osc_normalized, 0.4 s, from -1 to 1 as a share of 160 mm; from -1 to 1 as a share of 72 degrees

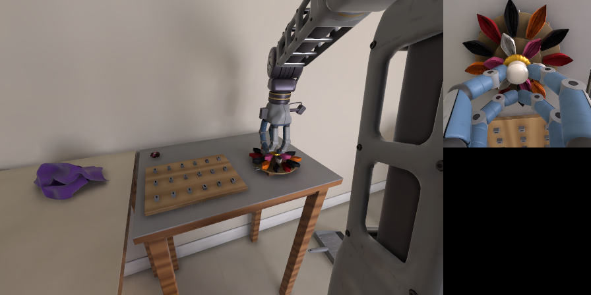R 764 -164 69, 1 0 -100, -100 8 -1, 20, tips 19 -18 146, 18 18 146, -18 6 142, -18 -5 142. Base. Head -19 28. Camera 328 160 344, 83 -29 -47, -33 -94 0

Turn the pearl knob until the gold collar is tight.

[0.003, 0.001, 0.000, 0.001, 0.001, -0.015, 0.61, 0.001, -0.127, 0.046, 0.000, 0.174, 0.073, 0.000, 0.090, 0.041, 0.000, -0.093, 0.046, 0.000, 0.000, 0.000, 0.000, 0.000]
